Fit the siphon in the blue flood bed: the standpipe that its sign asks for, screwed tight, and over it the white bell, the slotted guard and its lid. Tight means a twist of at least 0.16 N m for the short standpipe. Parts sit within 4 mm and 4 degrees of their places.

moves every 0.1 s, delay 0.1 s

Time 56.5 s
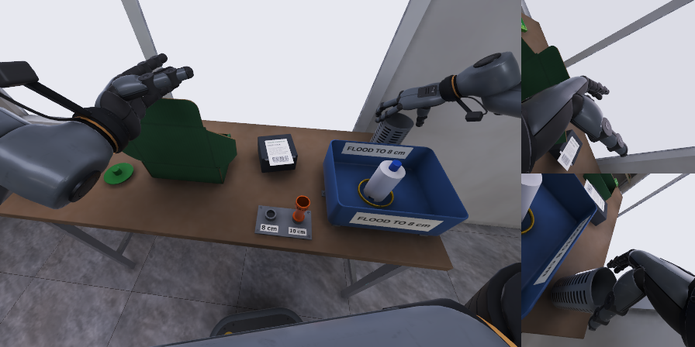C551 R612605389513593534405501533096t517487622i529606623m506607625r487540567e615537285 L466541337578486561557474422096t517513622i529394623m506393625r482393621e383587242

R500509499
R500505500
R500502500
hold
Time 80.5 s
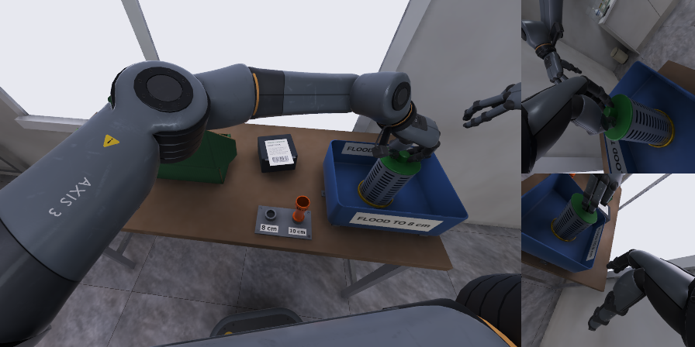C551 R646579353522594527411508544096t517487622i529603624m506607625r487540567e624529254 L587593337518594529402514516016t515467623i525433625m506434625r486457556e473537301

Lt502487496i499509497
Lt502485495i499510497m500507497
hold
hold
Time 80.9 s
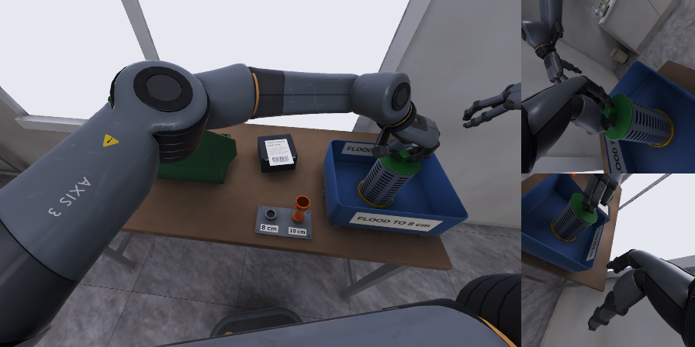C551 R646580353522594527411508544096t517487622i529603624m506607625r487540567e624529254 L587593337518594529402514516016t515466623i525434625m506434625r486457556e473537301

L500500500t501493498i500505499m500504499
Lt501500500i500501500m500500501
L500499500t500501500i500499500m500499500
L500497500t500502500i500498500m500498500
L499487500t500502500i500498500m500498500
L498474499t500502500i500497500m500497500
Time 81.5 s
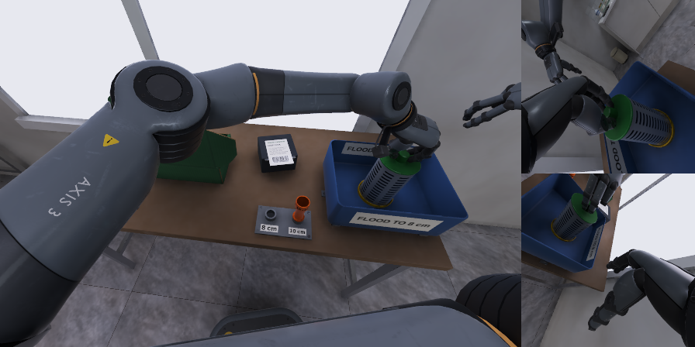C551 R646580353522594527411508544096t517487622i529603624m506607625r487540567e624529254 L587592337518594529402514516020t515469623i525432625m506432625r486457556e473536300

L492464494t501510500i501492499m500492499r500501504
L486460488t501516500i501488499m500488499r500501505
L480464484t502519500i501484500m500484500r500501505
L478471483500501500500t501520500i502483500m500483500r500501506
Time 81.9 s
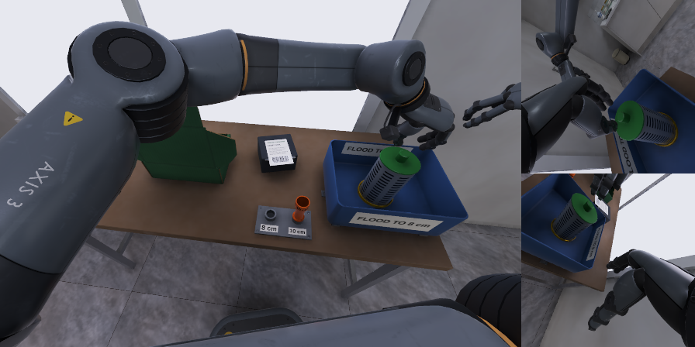C551 R646580353522594527411508544096t517487622i529603624m506607625r487540567e624528254 L582577334518594529402514516041t516480624i526422624m506422625r487458560e466523300

L481479486t501519500i501486500m500482500r500501505
L486486489t501515501i501487501m500484500r500501504
L493493494t500512500i501493500m500491500
L498497498i500496500r500500501
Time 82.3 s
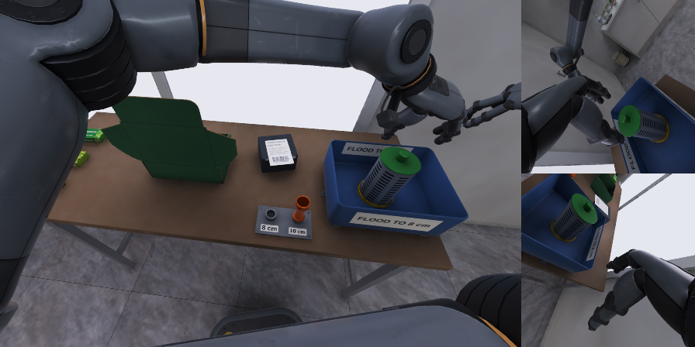C551 R646579353522594527411508544096t517487622i529603624m506607625r487540567e624529254 L575568328519594529402514517087t517504624i528400626m506400625r487460566e458516299

Li500500499
Li501495498
L499500500
hold
